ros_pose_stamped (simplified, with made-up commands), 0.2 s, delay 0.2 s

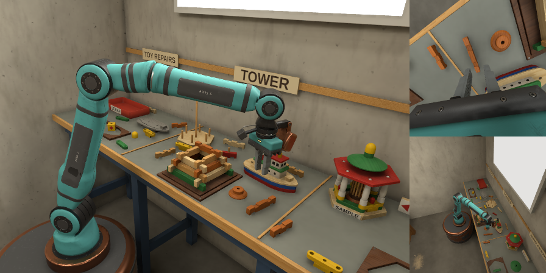R 676 -391 147, 0 0 -100, -13 99 1, 26. Base. Camera 155 -1129 636, 36 85 -40, 93 -38 4
pose: {position: {x: 0.6760, y: -0.3914, z: 0.1474}, orientation: {x: 0.067, y: -0.998, z: -0.002, w: 0.001}}
gripper: {position: 0.0260}
base: {forward: 0.0000, left: 0.0000, turn_left: 0.000}

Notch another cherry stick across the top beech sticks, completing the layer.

pose: {position: {x: 0.6818, y: -0.4086, z: 0.0805}, orientation: {x: 0.111, y: -0.994, z: -0.003, w: 0.002}}
